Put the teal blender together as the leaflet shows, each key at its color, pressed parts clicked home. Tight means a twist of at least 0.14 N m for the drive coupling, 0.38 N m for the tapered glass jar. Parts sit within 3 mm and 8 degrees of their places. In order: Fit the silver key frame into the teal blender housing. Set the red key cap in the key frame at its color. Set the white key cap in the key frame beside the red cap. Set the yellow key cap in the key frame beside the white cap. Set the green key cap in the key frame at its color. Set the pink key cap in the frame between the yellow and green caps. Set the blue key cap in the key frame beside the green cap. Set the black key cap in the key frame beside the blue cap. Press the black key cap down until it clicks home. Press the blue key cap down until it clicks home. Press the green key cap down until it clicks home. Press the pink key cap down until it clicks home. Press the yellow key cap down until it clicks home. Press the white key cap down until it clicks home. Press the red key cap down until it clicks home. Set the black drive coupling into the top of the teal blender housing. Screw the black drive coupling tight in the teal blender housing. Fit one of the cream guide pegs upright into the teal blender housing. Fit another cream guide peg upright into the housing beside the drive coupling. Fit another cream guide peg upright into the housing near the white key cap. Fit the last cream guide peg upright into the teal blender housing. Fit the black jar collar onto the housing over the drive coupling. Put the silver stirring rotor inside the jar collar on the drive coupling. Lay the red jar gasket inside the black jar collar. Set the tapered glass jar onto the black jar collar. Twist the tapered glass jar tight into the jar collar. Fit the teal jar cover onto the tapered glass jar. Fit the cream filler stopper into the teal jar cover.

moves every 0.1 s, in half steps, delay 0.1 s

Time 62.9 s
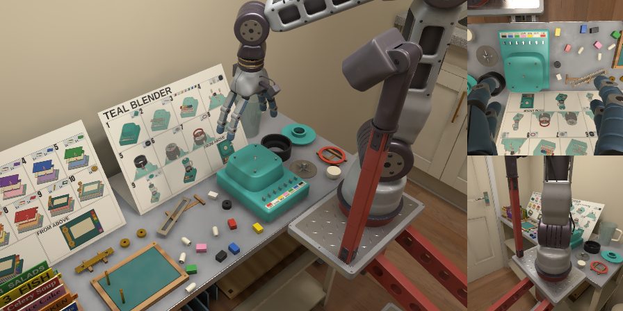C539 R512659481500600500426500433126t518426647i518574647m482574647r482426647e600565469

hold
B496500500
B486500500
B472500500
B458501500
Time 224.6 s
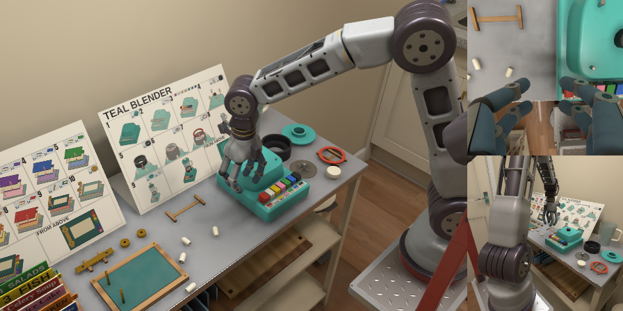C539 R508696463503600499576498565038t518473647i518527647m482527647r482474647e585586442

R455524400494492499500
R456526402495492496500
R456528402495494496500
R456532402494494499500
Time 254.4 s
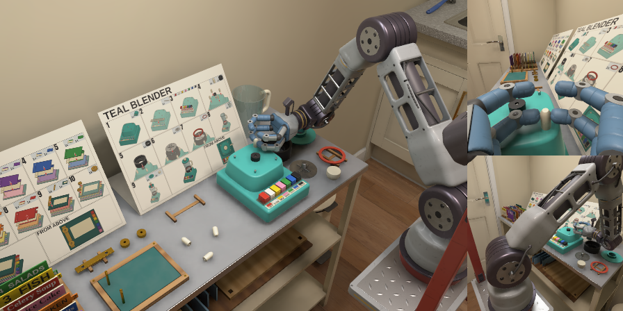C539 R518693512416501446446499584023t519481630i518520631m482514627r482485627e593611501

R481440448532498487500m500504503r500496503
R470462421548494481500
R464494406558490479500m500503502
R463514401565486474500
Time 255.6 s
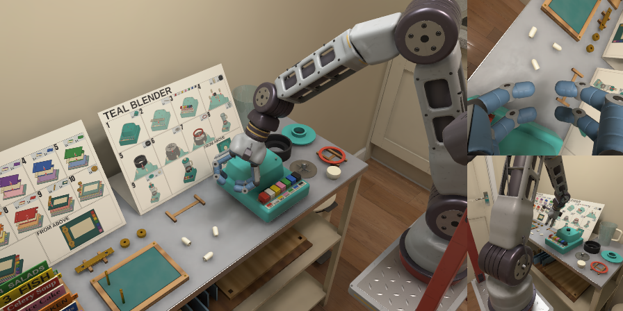C539 R499702461466591477406469515023t519481630i518520631m482520631r482481631e586586446

R470568428535462463500
R477568446527468469500
R484564463520478476500
R492548479511486485500
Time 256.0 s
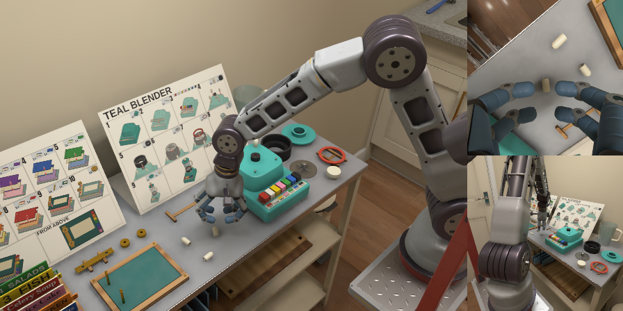C539 R494716448493600496401493486023t519481630i518520631m482520631r482481631e568595439

R496532488506492491500
R501516497502496496500
hold
hold
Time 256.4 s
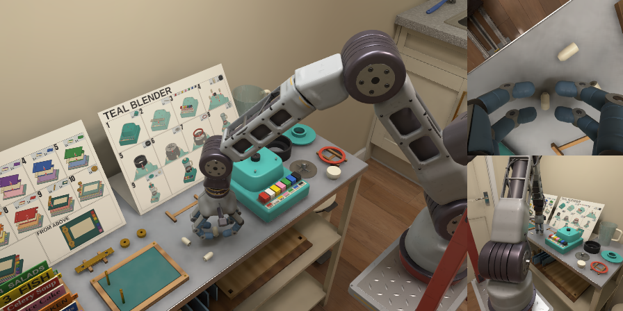C539 R493722445500600500402500480023t519481630i518520631m482520631r482481631e564598437

hold
R499504498500502500500
R501512497
R501522497500504500500
R501526497500504500500
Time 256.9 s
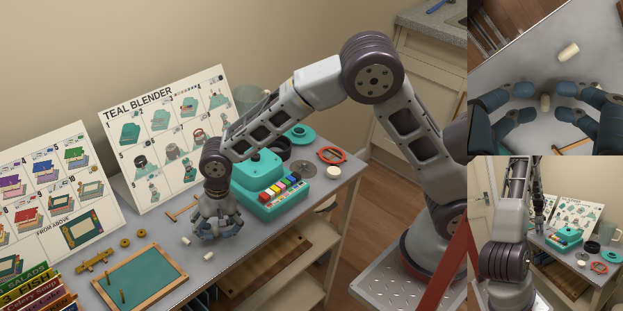C539 R493723445500600500402500481023t519481630i518520631m482520631r482481631e564599437

R501526497
R499522498
R500516500
R500508500
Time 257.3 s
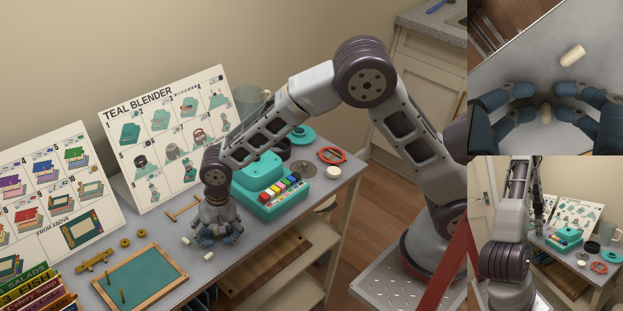C539 R493729445500600500402500483023t519481630i518520631m482520631r482481631e561601437

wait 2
R500500500
hold
Rt500502500i500498500m500498500r500502500
Rt500505500i500495500m500495500r500505500
Ri500495500m500495500r500505500
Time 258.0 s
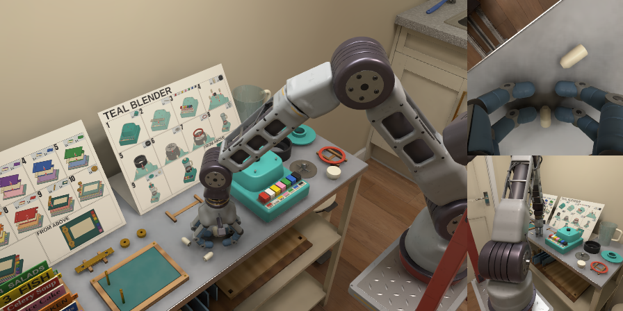C539 R493730445500600500402500483020t519482630i518519631m482519631r482482631e560602437

Rt500504500i500495500m500495500r500505500
Rt500503500i500495500m500495500r500504500
hold
Rt500499500i500498499m500497499r500503499
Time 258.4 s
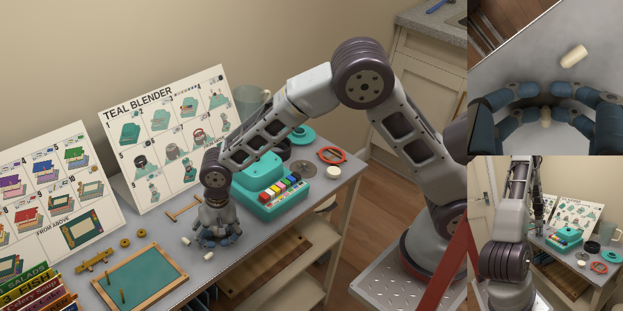C539 R493730445500600500402500483010t519487630i518513631m482514631r482486631e560602437

Rt500503497i500492495m500491494r500510494
Rt500507495i500487491m500485490r500516490
Rt500508494i500487491m500483489r500517489
Rt500504497i500493496m500485491r500515491
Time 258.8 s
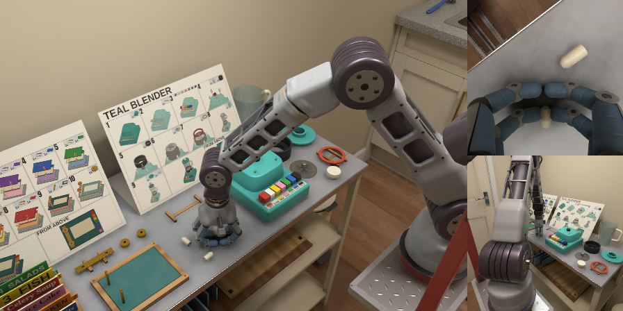C539 R493730445500600500402500483000t519490628i518505626m482512630r482488630e560602437

Rt500500501i500500501m500491495r500510495
Rt500496503i500505503m500497499r500503498
Rt500498504i500507505m500499501r500501501
Rm500498501
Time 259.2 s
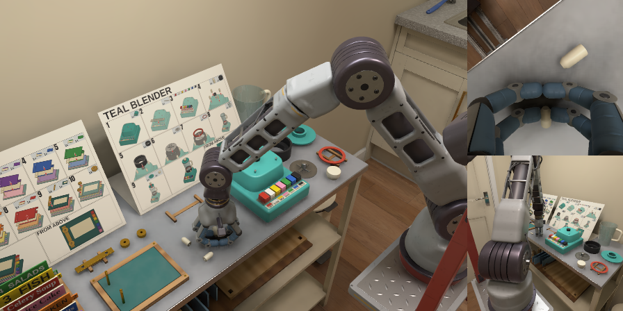C539 R493730445500600500402500483001t519489629i518506627m482513630r482487630e560602437

hold
R501490502m500496500r500503500
R502472503502498499500r500504499
R504454519510478490500m500496499
